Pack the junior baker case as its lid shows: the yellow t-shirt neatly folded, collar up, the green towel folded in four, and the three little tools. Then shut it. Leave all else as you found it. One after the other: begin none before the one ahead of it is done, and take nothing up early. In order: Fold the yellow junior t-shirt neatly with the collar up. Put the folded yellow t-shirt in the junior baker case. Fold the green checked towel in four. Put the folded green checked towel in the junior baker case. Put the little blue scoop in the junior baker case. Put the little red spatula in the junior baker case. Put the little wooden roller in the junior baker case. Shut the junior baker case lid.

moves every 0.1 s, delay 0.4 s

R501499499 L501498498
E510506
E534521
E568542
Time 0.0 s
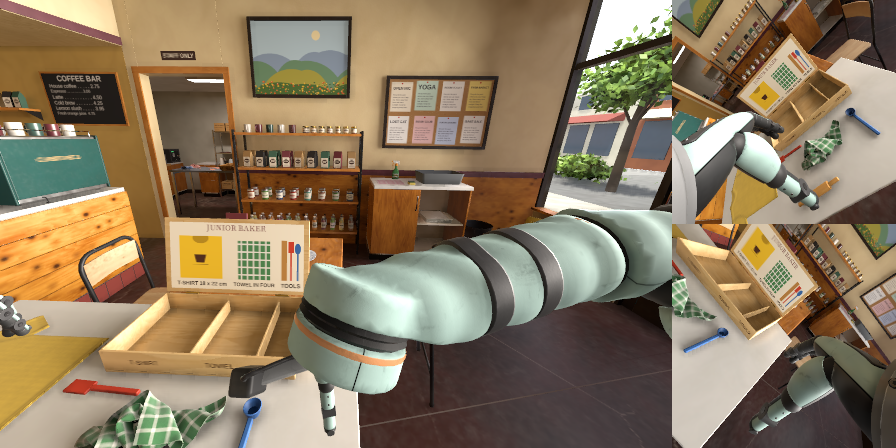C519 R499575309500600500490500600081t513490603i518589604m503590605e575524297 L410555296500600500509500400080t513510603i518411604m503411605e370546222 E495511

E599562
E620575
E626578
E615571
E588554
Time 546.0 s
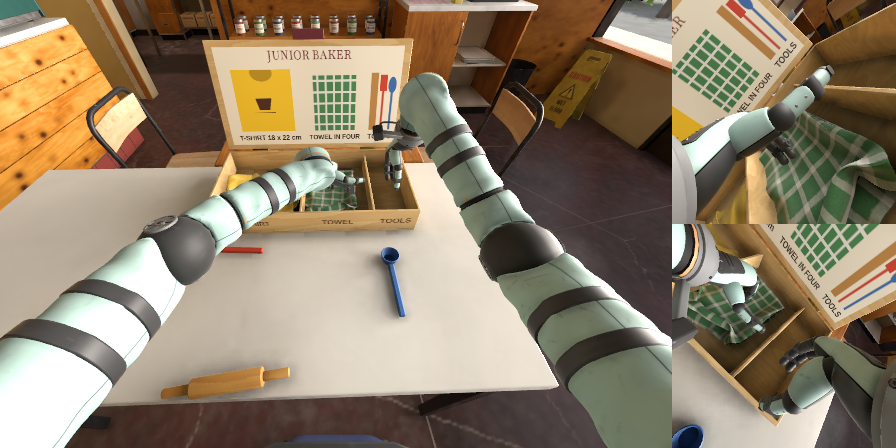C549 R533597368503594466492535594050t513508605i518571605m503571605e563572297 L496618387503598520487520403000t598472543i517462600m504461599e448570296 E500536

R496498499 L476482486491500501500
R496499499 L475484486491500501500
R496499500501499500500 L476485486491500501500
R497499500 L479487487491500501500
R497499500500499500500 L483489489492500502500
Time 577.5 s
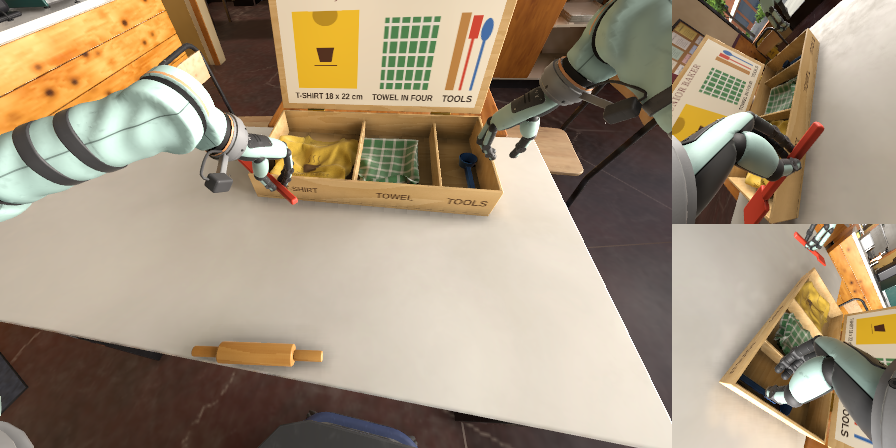C553 R575578342527596506409523536020t512523605i518555605m504556605e604553267 L472581334492599510421499439008t513473605i518452605m504452605e390546286 E514536

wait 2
Lt502480493i499511496
B500494500
B501483500
B502470500
B502459500
B502449500
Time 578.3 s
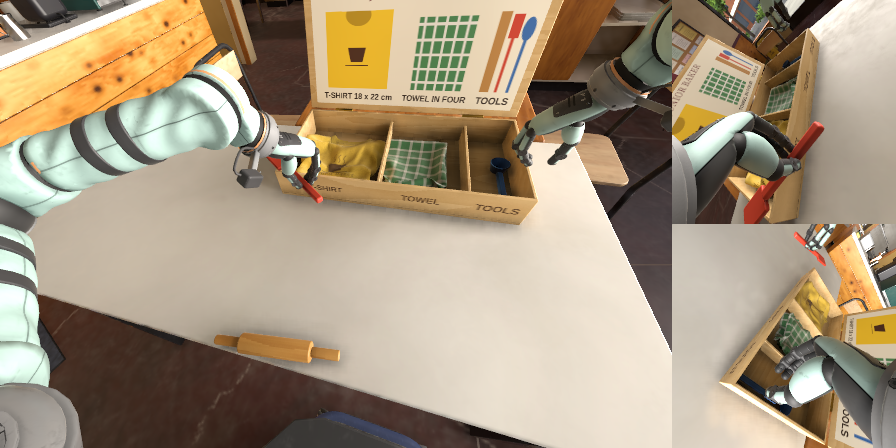C553 R581578338527596505411523541020t512523605i518555605m504556605e606553262 L479581336492599510417499444008t513473605i518452605m504452605e394546293 E517536

B502443500
B503439500
B503439500
B503441500
B503446500
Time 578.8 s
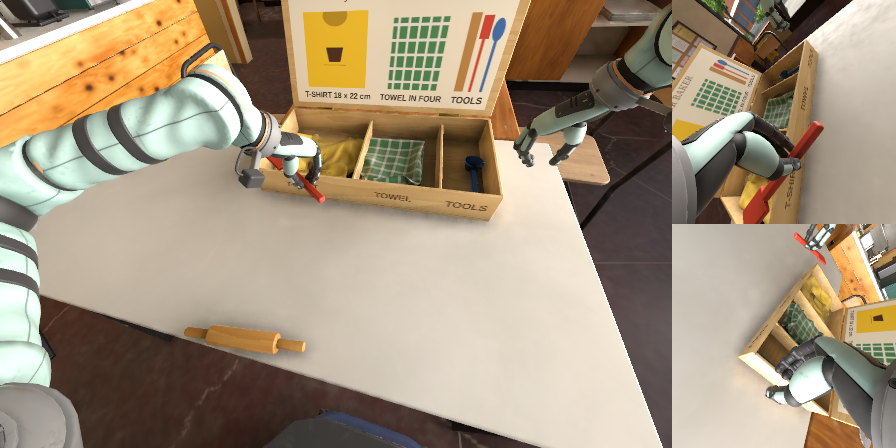C553 R582578338527596505411523541020t512523605i518555605m504556605e607553261 L479581336492599510417499444008t514472605i518451606m504451605e395546293 E517536

B502453500
B501463500
B501476500
B501489500
hold
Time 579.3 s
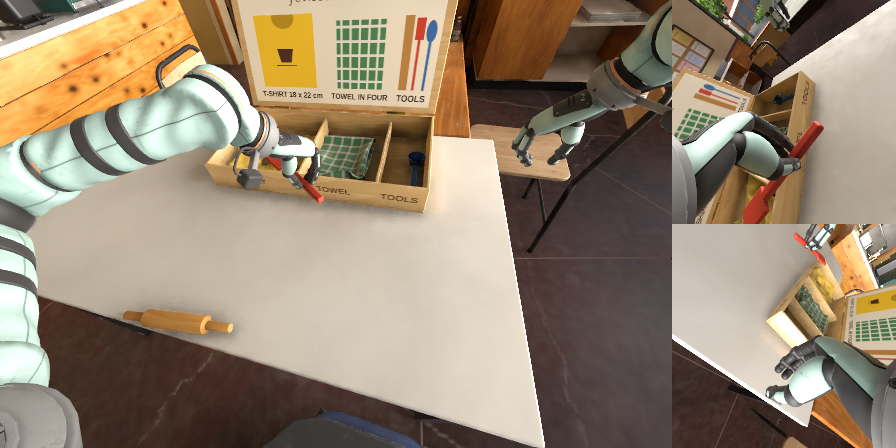C553 R581578338526596505411522541020t512523605i518555605m504556605e605553262 L478581336492599510417499444008t514472605i518451606m504451605e393546293 E517536

hold
hold
hold
hold
hold
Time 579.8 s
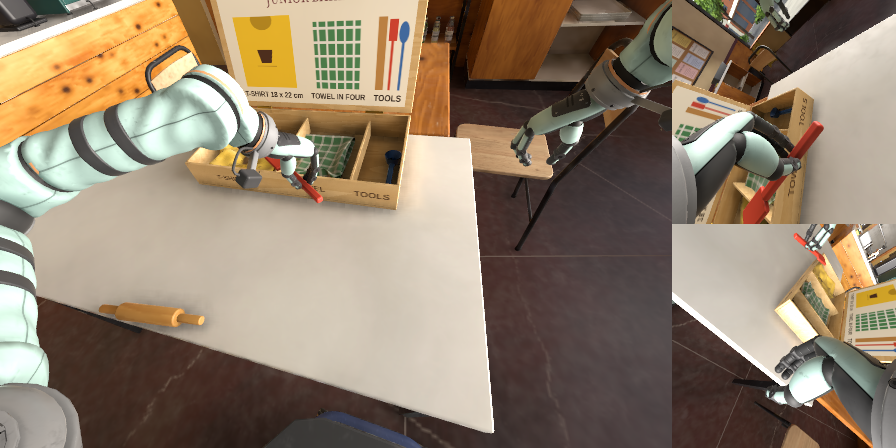C553 R581578338527596505411523541020t512523605i518555605m504556605e605553262 L478581336492599510417499444008t514472605i518451606m504451605e393546293 E517536

hold
L501498500500501500500
L504498501500503500500
L505498501501504500500
L505497501501504499500
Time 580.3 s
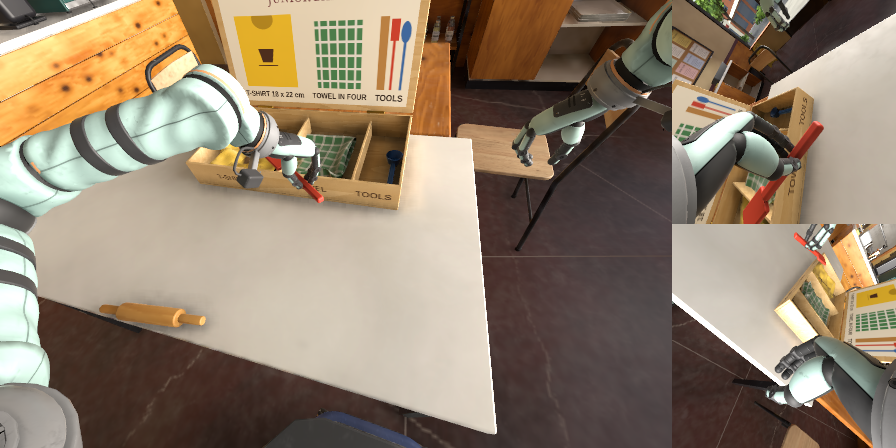C553 R581578338527596505411523541020t512523605i518555605m504556605e606553262 L479581336492599510417499444008t514472605i518451606m504451605e394546293 E517536

L505497502500504499500
L506497503500505500500
L507497504501506500500
L508498504501506499500
L509497505501507499500
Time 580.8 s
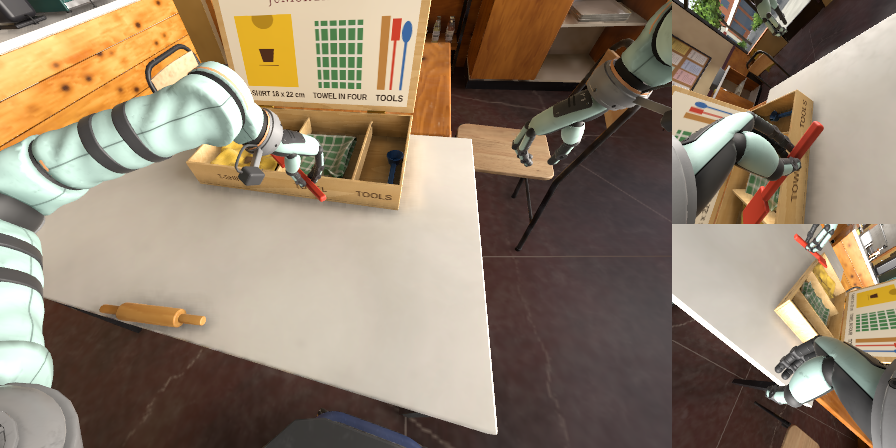C553 R581578338527596505411523541020t512523605i518555605m504556605e606553262 L480580337493599511415500448008t514472605i518451606m504451605e395547294 E517536

L510497506501508499500t500481493i499512495m500506497
L511498507501508499500
L512498509501509499500
L514498510501510499500
L515498511501510499500
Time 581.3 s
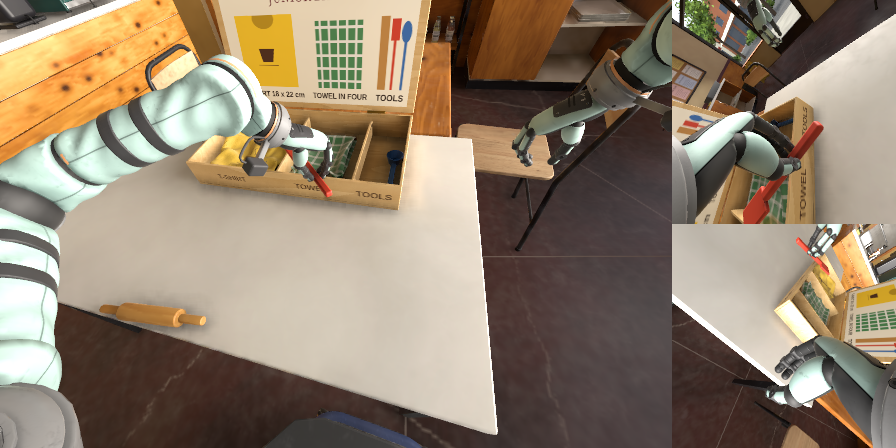C553 R581578338527596505411523541020t512523605i518555605m504556605e606553262 L485580340496599512409501458008t514472605i518451606m504451605e399549297 E517536

L515498512501511499500
L516498513501511499500
L517498514501511499500
L517498515501511499500
L518499516502510500500
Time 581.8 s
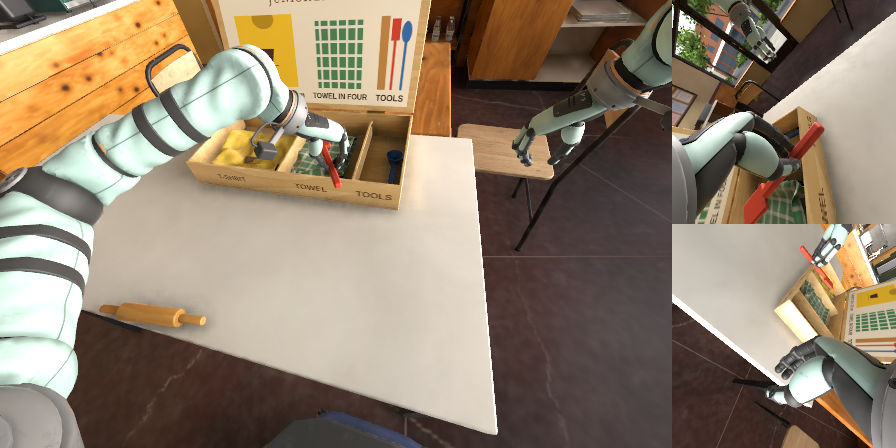C553 R581578338527596505411523541020t512523605i518555605m504556605e606553262 L492580346500599514403503475009t513472604i518451605m504451606e407553302 E517536

L519499517504510500500
L521501519504509501500
L522502521504508501500
L520503521505508501500t502481492
L517504518505508500500
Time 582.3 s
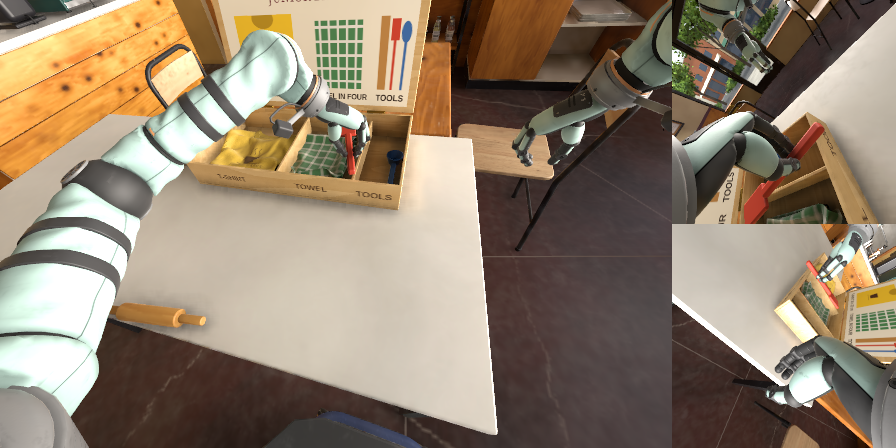C553 R581578338527596505411523541020t512523605i518555605m504556605e606553262 L501580355504599514400504497009t513472604i518451605m504451606e420556307 E517536

L514505514504507500500
L511505511503506501500
L507505508503504501500
L504506504503503500500
L503507502502502500500
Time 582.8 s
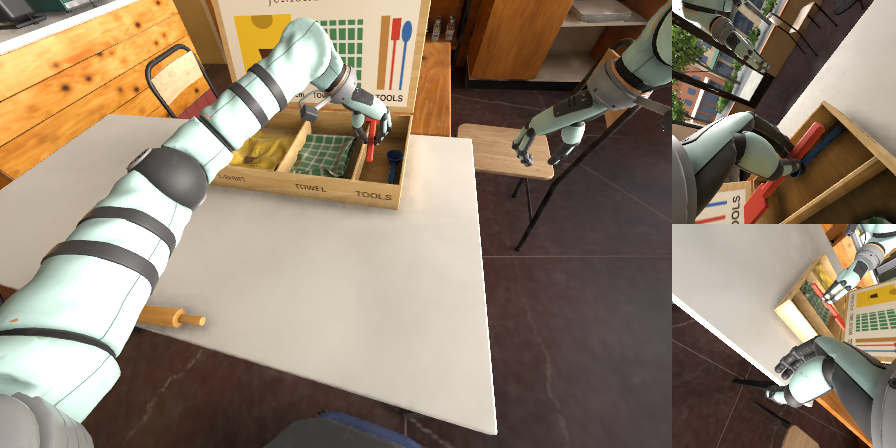C553 R581578338527596505411523541020t512523605i518555605m504556605e606553261 L512582367506598520401503514008t513472604i518451605m504451606e439556311 E517536

L502509501
L501510501501500500500
L501510500
L500510499501501500500
L499509499t503481493m500508496
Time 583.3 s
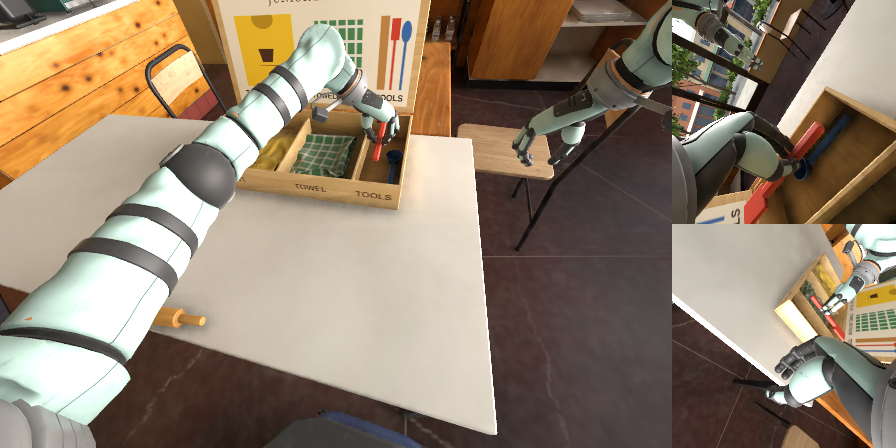C553 R581578338527596505411523541020t512523605i518555605m504556605e606553261 L517586371507597523403501523008t513472604i518451605m504451606e449555311 E517536

hold
hold
L499498498
hold
hold
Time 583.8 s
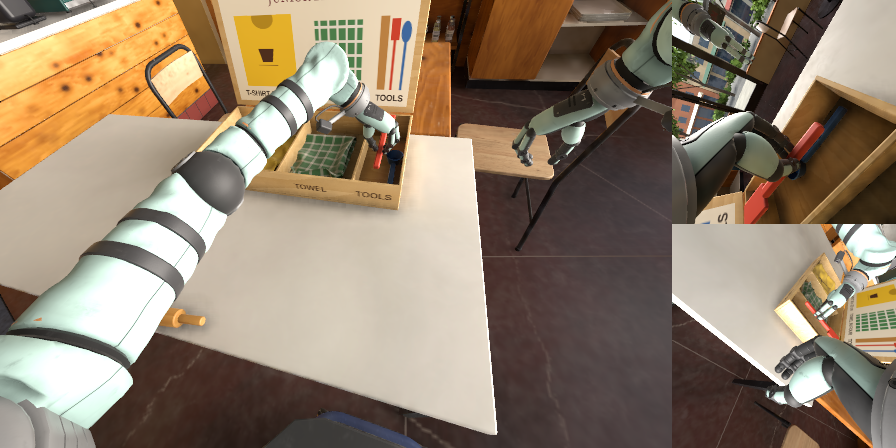C553 R581578338527596505411523541020t512523605i518555605m504556605e606553261 L517593372507597524403501524008t513472604i518451605m504451606e451558311 E517536

hold
L499498497
hold
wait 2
L499503498
L499508498
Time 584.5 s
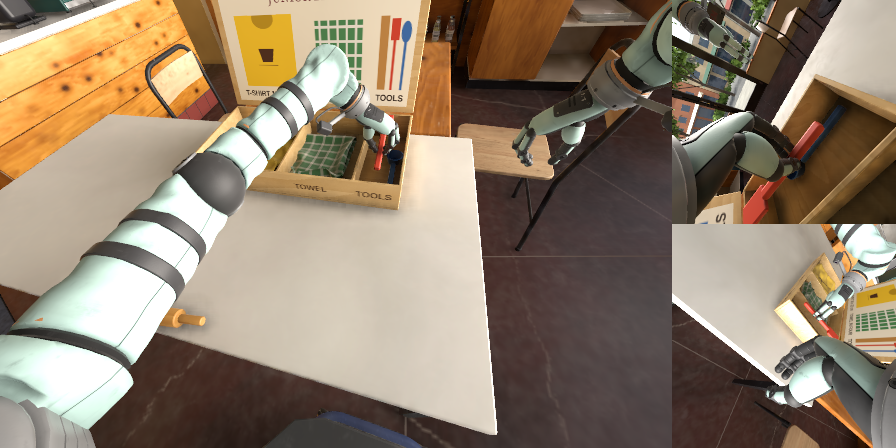C553 R581578338527596505411523541020t512523605i518555605m504556605e606553261 L518593372507597524403501524008t514472604i518451605m504451605e451558311 E517536

L499510497
L500511497
L500510498
L500509498
L499505498
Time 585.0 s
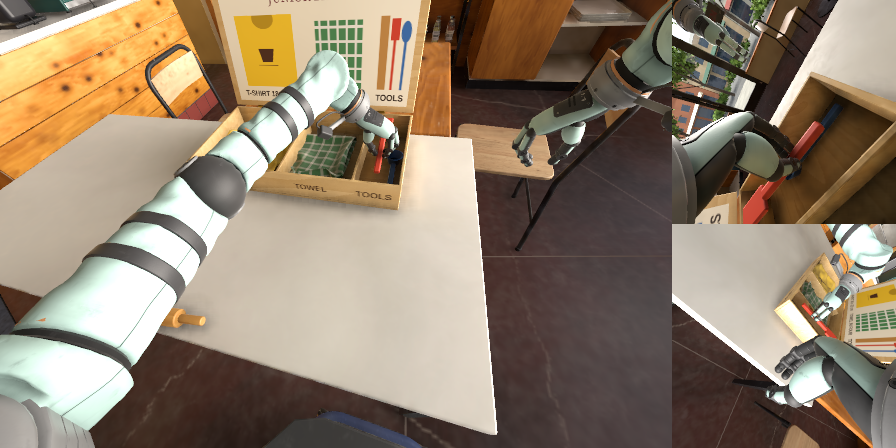C553 R581578338527596505411523541020t512523605i518555605m504556605e606553261 L517596372507597524403501524008t514472604i518451605m504451605e451560310 E517536

hold
hold
hold
L499499498
L499502498
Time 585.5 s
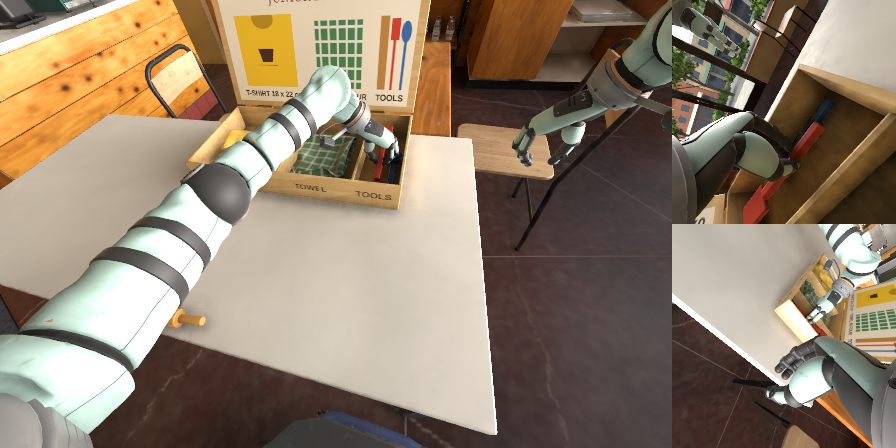C553 R581578338527596505411523541020t512523605i518555605m504556605e606553261 L518601372507597524403501524008t514472604i518451605m504451605e452563310 E517536

L499504497
L499504497
L499503498
L499503498
L500503498
L500503498
L499504497
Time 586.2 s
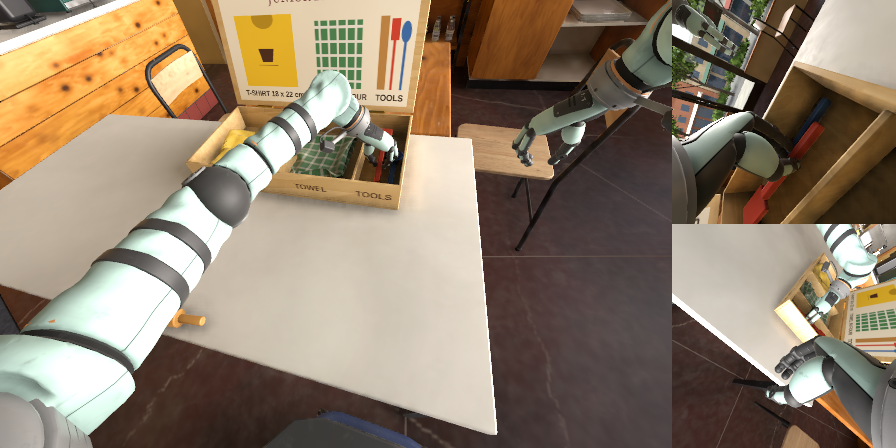C553 R581578338527596505411523541020t512523605i518555605m504556605e606553261 L518604372507597524403501524008t514472604i518451605m504451605e451564309 E517536

L499504497
L499503498
L499503498500500501500
L499503498
hold
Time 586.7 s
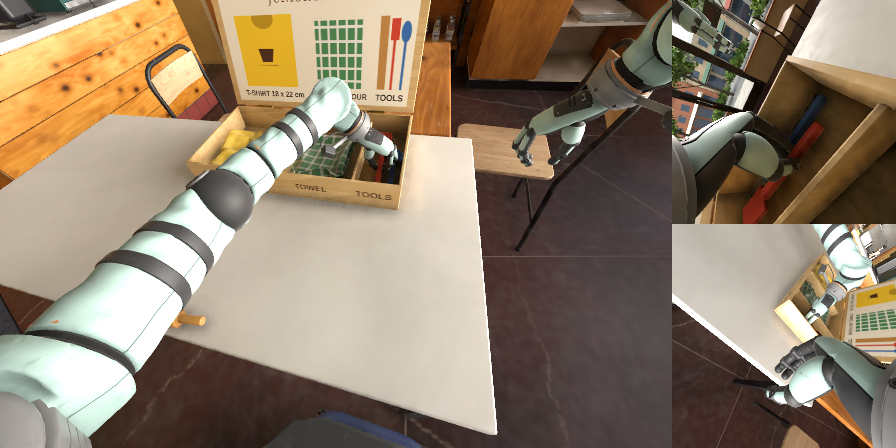C553 R581578338527596505411523541020t512523605i518555605m504556605e606553261 L518607372507597524403501524008t514472604i518451605m504451605e452565309 E517536

hold
hold
Lt501490498i499506498m500504499
Lt499500500i500501500m500501500
Lt500501500i500499500m500499500
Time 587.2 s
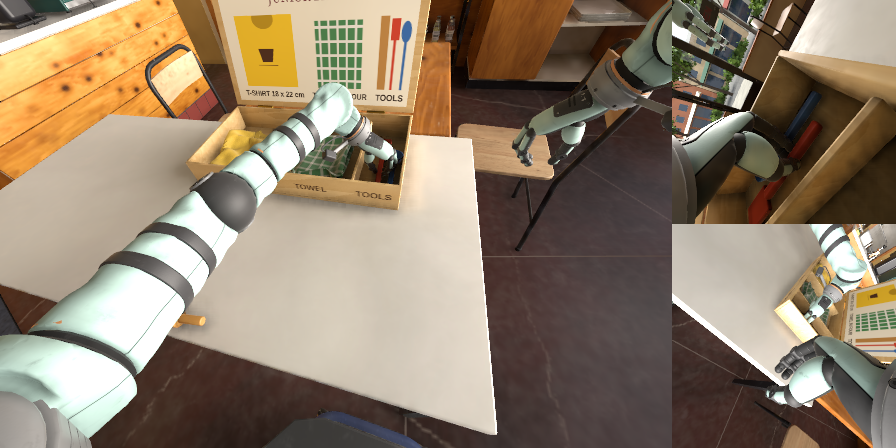C553 R581578338527596505411523541020t512523605i518555605m504556605e606553261 L518609372506597524403500524008t514472604i518451605m504451605e453566309 E517536

Lt500501500i500498500m500498500
Lt500501499i500498499m500497499
Lt500502500i500497500m500497500
Lt500503500i500497500m500497500
Lt500502500i500496500m500497500
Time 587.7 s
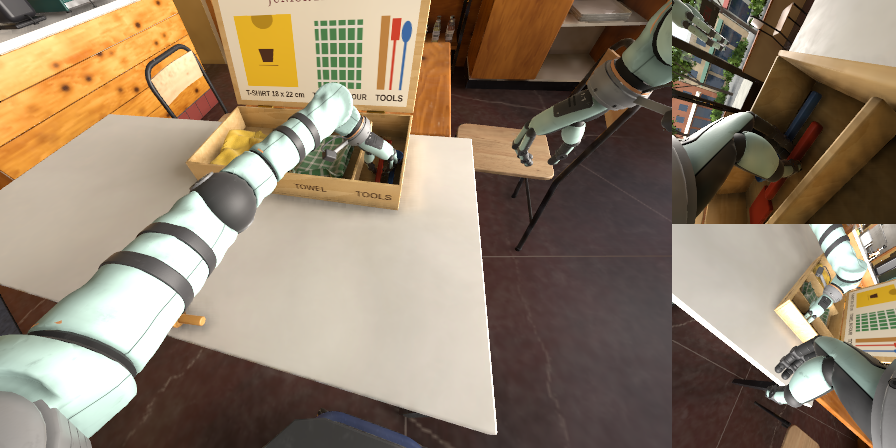C553 R581578338527596505411523541020t512523605i518555605m504556605e606553261 L518609372506597524403500524012t513475605i518450606m504450606e453566309 E517536

Lt500500499
Lt500499500
hold
hold
L499494498
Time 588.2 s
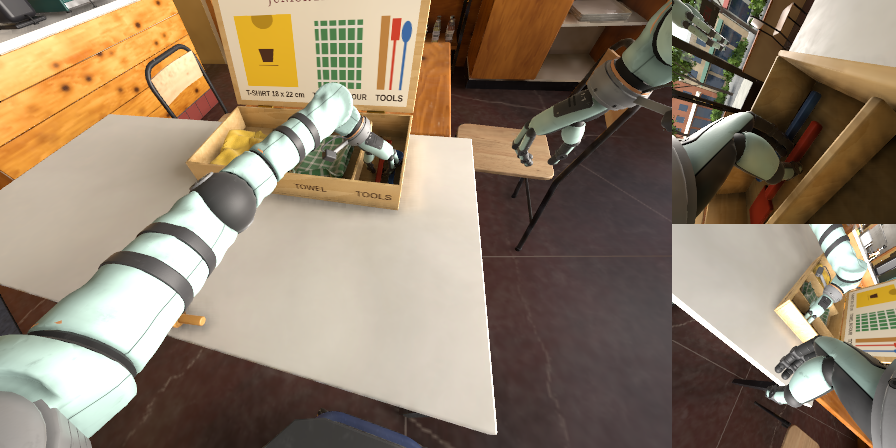C553 R581578338527596505411523541020t512523605i518555605m504556605e606553261 L518609372506597524403500524019t513477604i518446605m504446605e453566309 E517536

L499490498500500499500
L499487497
L499485497
L499481497
L498478497
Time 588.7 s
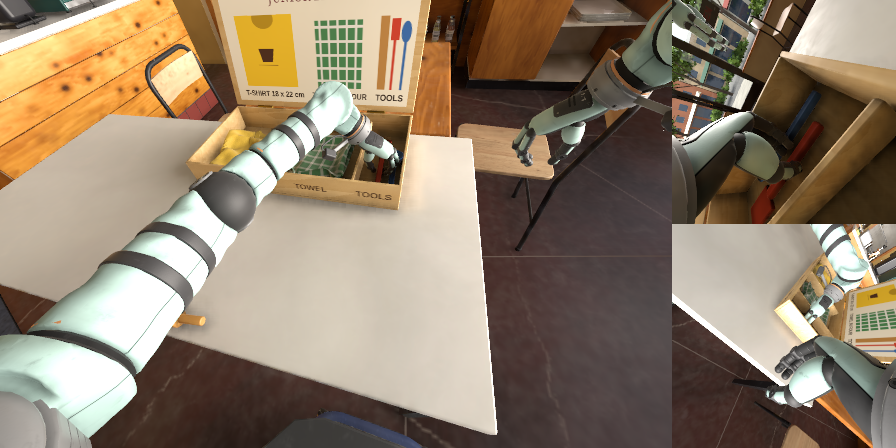C553 R581578338527596505411523541020t512523605i518555605m504556605e606553261 L518608372506597524403500524019t513476604i518445605m504445605e453565309 E517536

L497474496
L497471494
L496472492e492487503
L494476490500499500500e489489503
L493482489498497503500
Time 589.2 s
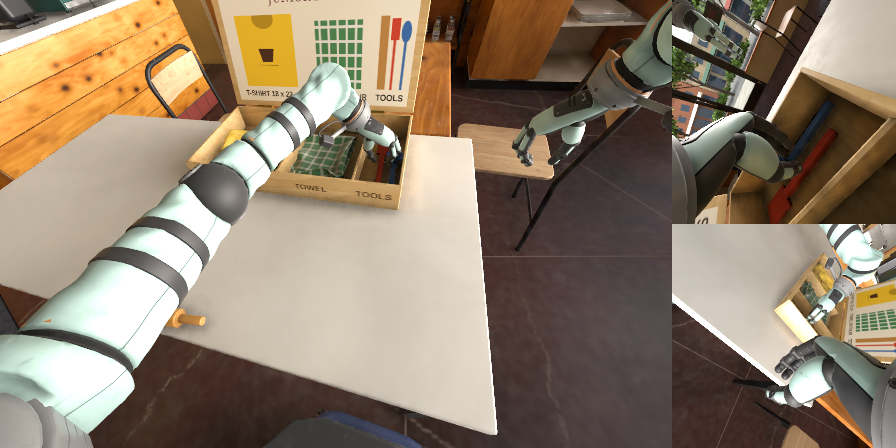C553 R581578338527596505411523541020t512523605i518555605m504556605e606553261 L517599372507597524403501524019t513476604i518445605m504445605e451562310 E517536

L493487489497495506500
L493491489497495507500
L493493489497496506500
L493494489497497505500
L493496490497497504500
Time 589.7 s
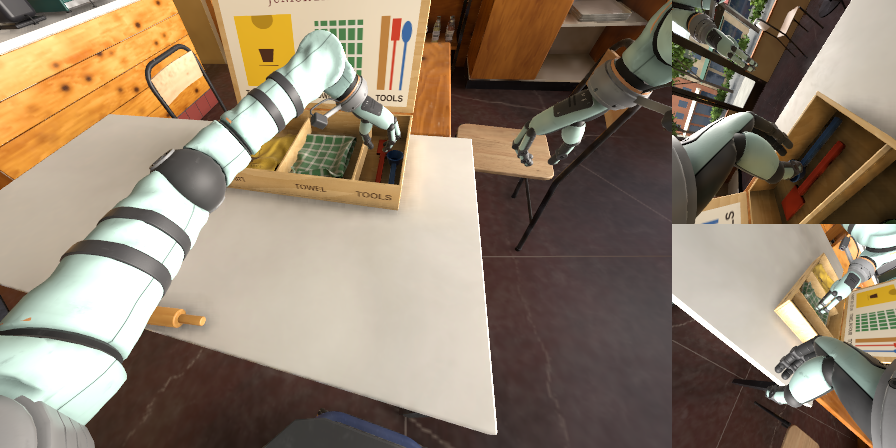C553 R581578338527596505411523541020t512523605i518555605m504556605e606553261 L515587367503597523402498521019t513476604i518445605m504445605e445557311 E517536

L494497491498497503500
L495498493499498502500
hold
hold
hold
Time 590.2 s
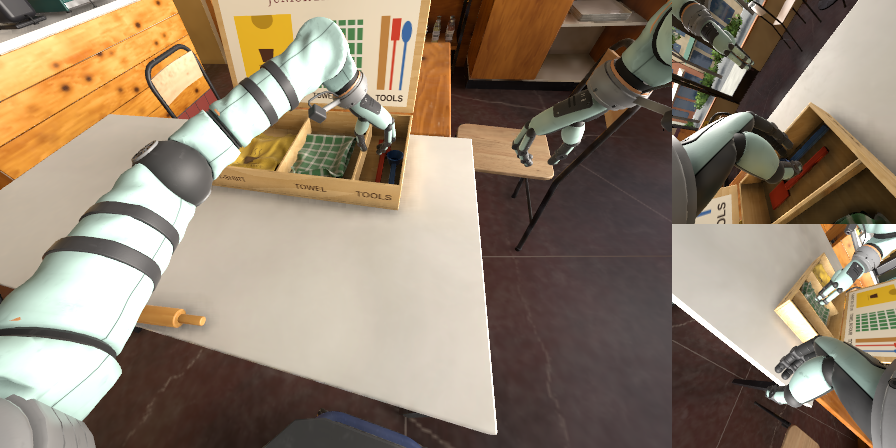C553 R581578338527596505411523541020t512523605i518555605m504556605e606553261 L511584362491598517402489514019t513476604i518445605m504445605e441554311 E517536

L499498498
R500497498 L499497498
R499491498e496494501 L499491498e507496498
R499483498501500500500e493484499 L499482498e510489494
R499475497e489475498 L499475497501500500500e512481491
R499471496e487472499 L499471496e514476490
